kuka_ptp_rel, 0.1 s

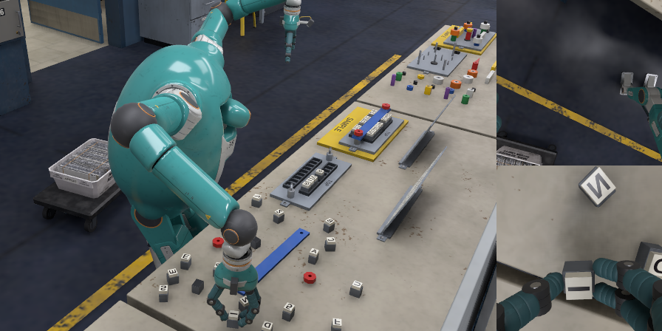R joints 64 119 -89 92 116 -60 -21, 262 -657 54, -1 -1 -100, 100 4 -1, 22, tips 0 -20 145, 12 19 146, -12 18 147. L joints -25 93 62 106 -76 114 -73, 276 516 248, 1 0 -100, 3 -100 0, 126, tips 0 75 145, 12 -74 147, -12 -74 147. Torso joints 470. Base. Camera 375 -1540 954, -10 86 -51, 99 14 4

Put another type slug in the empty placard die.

R: PTP_REL {A1 0.52, A2 1.21, A3 2.57, A4 3.41, A5 -1.20, A6 -1.89, A7 3.84}
R: GRIP(6.3)
L: PTP_REL {A1 0.00, A2 0.04, A3 0.00, A4 0.02, A5 0.03, A6 -0.01, A7 0.05}
